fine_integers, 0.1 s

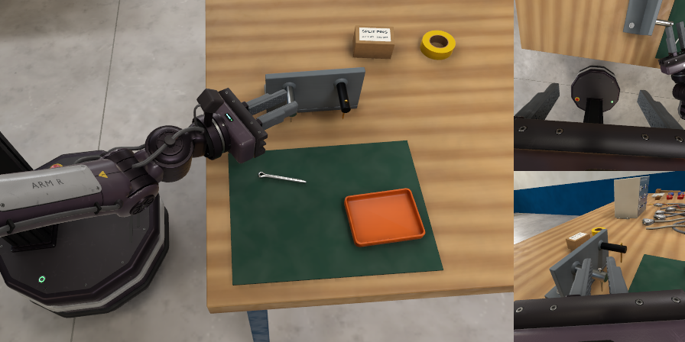R 617 -206 102, 88 45 -14, 45 -89 0, 20. L 512 1 341, 0 0 -100, 0 -100 0, 110. Camera 540 -680 686, 3 52 -86, 99 -12 -4
61747,-20621,10235,-21066,-4991,-18267,1953,51248,60,34080,-31396,-7,36,11000

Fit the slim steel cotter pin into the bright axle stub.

59759,-21684,12543,-21060,-4978,-18275,1953,51219,49,34092,-31407,-6,10,11000
